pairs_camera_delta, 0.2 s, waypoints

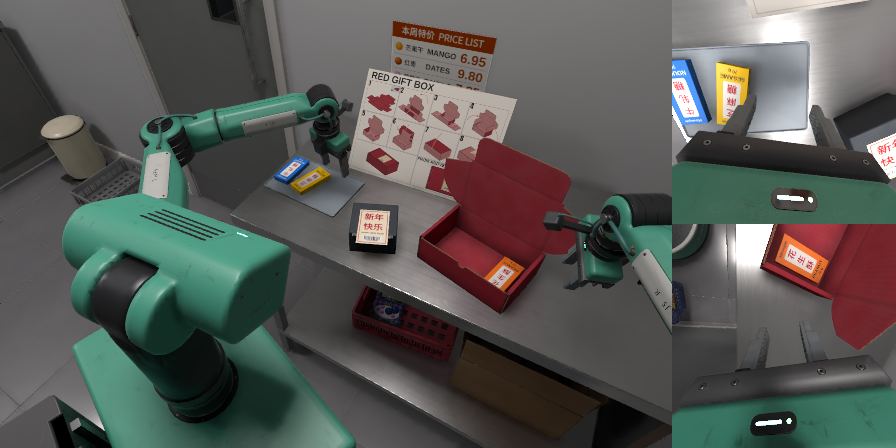R 438 90 764, 4 47 88, 20 -87 45, 40. L -2 -162 1153, 15 63 76, 67 50 -55, 70. Base. Camera 828, -5 -69 -73

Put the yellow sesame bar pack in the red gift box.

R: position x=+0 y=+0 z=+0 | L: position x=-57 y=-10 z=+38 rotation rx=+0.5 ry=+0.7 rz=+0.6 | base forward=+0 left=+0 turn_left=+0.0
